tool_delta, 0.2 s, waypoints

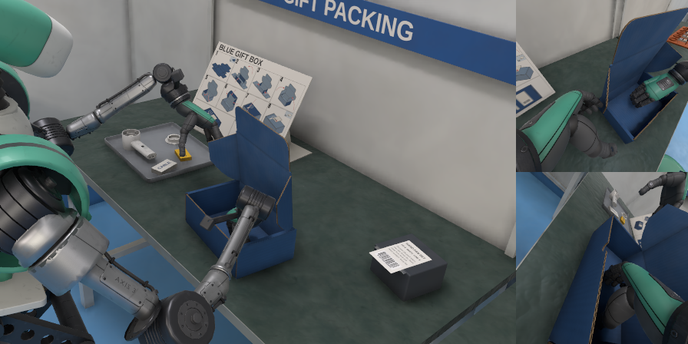R 11 799 1048, 16 98 8, -38 -2 93, 70, tips 14 3 124, 20 88 125, 4 87 125, -12 91 122, -28 92 108. L -105 661 1241, -1 81 -59, -96 -17 -23, 75, tips 15 -2 124, 20 -93 125, 4 -92 125, -12 -92 121, -28 -93 108. Base. Camera 817, 3 49 87, 100 -6 0

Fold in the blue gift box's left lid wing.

R503498515502501500485t501505500i501499501m500502500r500500500l500500500 L525494515499500500499t500500500i501502501m500500500r500500500l500500500 B500500500
